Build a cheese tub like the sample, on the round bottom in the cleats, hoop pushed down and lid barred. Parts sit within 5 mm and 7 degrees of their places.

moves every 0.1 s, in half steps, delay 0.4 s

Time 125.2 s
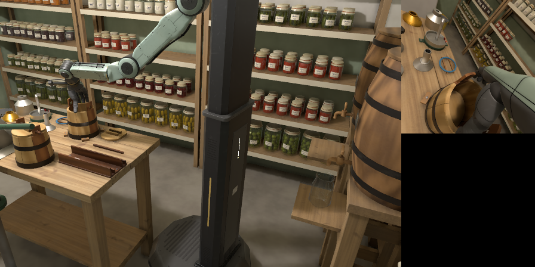C527 R337670654510599492481509598115t520463632i527648632m505649634r483649629e424598609

R502438500504500509500
R502444500
R502456500500500502500
R498474500500500502500
hold
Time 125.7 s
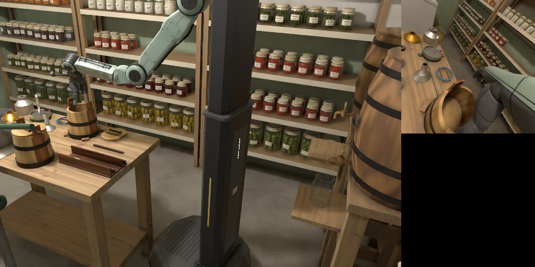C527 R337657654499600497480502598115t520463632i527648632m505649634r483649629e432606607

hold
hold
Ri500500501
Rt500502502i499497504m500491503r500498501
Rt503508507i496490509m500456504r500477507
Rt499516512i494484512m501420484r500425497
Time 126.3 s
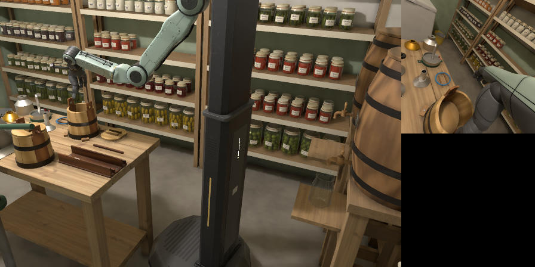C527 R338649654496600498480501598115t520463632i527648632m505649634r483649629e433607606

Rt498519512i494480512m502423463r502410468
Rt502515508m503453458r503434448
Rt500508503r503473459
Rm501496490
Rm500498493r501499493
Rr500499495
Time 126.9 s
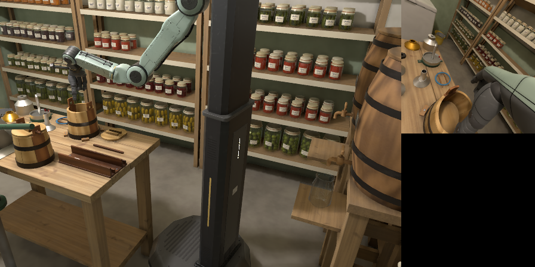C527 R338649654496600498480501598096t519481645i520630647m507563611r484562613e433607606

hold
hold
Rr500500499
hold
hold
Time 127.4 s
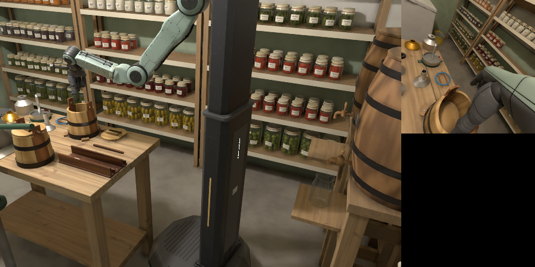C527 R338649654496600498480501598083t519486647i520625648m508553590r486549581e433607606

hold
R511506496500504502500t500504502i500493502
R525512491501508506500t500507502i500490502
R545524482502514510500t500510501i500488501
R561532477503520514500t500510500i500489500
R571540477505524515500t500510500i500490500
R573546480503526516500t500510500i500490500
R572552485503526516500t500510500i500490500
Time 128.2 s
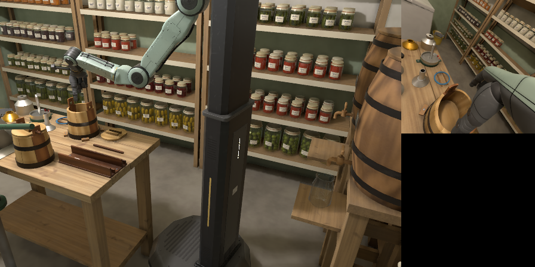C527 R340651653494600499483500599076t520491648i520619650m508553589r486548580e436609605

R571556489503524516500t500510500i500496500
R568558494501524514500t500499500
R565562496501524512500t500506500i500491500m500500499r500500499
R561564497500524510500t500499500i500499500m500500501r501500500
R559566498498524511500t500503500i500500499m500500501r501500500
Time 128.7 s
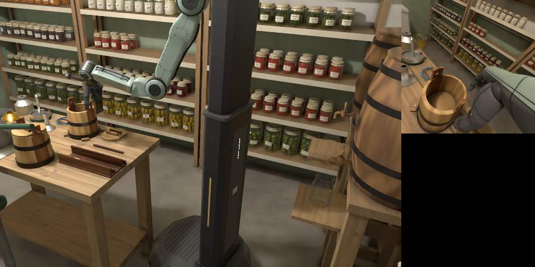C527 R358662648480598505505496600051t520507649i520601650m508553589r486548580e456620599

R553562499500522510500t500502500i500503500r500500501
R551560499500520508500
R538544498499516506500
R524528499499510504500
R510514500
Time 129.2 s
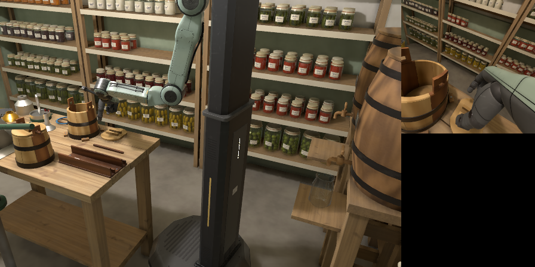C527 R375679647469595511528498596044t520512649i520597650m508553590r487548580e473625596

R502504500500502500500
hold
hold
R500516502500498500500t500501500i500499500
R501536504500496500500t500505500i500495500
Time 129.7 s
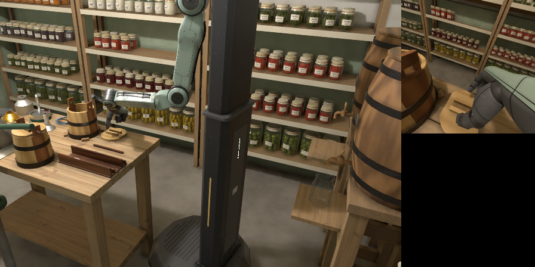C527 R384689647466593515540500592042t520514649i520598650m508553590r487548580e479626594

R501544504
R500540502t500505500i500495500
R500532500t500507500i500493500
R502520500t500509500i500491500
R502510500t500511500i500489500
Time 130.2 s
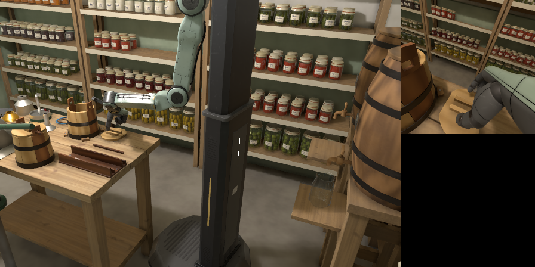C527 R384693647466593515539500592040t520515649i520596650m508553590r487548580e479626595

Rt500511500i500494500
Rt500503499i500495499m500500499r500500499
Rt501510497i502486497m500500497r500500497
Rt501513496i503483495m500499496r500500496
Rt500509498i501488498m500500496r500500496
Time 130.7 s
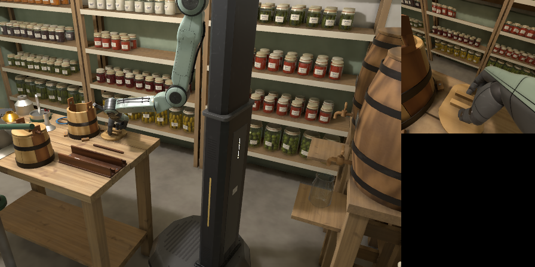C527 R384701647466593515539500592024t520526649i520586650m508553590r487548580e477626595

Rt500510498i501490498m500500496r500500496
Rt500511498i501489498m500500496r500500497
Rt501510498i502490498m500500496r500500497
Rm500500496r500501497
Ri501490498m500500496r500501497
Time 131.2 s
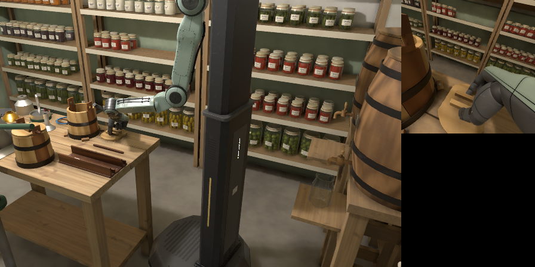C527 R384701647466593515539500592021t520527649i520583650m508552586r487548576e477626595

R500498500m500500497r500501497
R500496500m500501497r500501497
R500490500
R498474502
R500456508m500501499r500502499
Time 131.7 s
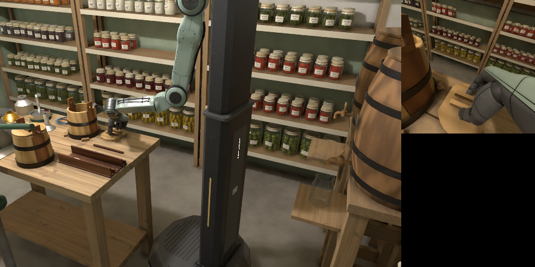C527 R384701647466593515539500592022t520527648i520583650m508553579r487549571e477626595

R498438521
R495426536t501513497i502487497
R492422549t501515497i502485496
R489420555t502518496i503482495
R485418556t502520495i503480494
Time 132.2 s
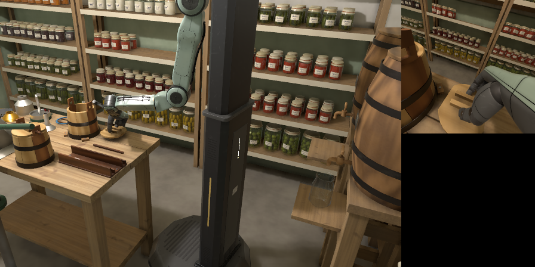C527 R384695648466593515539500592022t520527649i520583650m508554576r487551568e478626595

R481422553500502500500t502523494i504478494
R470426549t502524493i504477493
R458430544
R444436536t502524494
R434444526502502500500
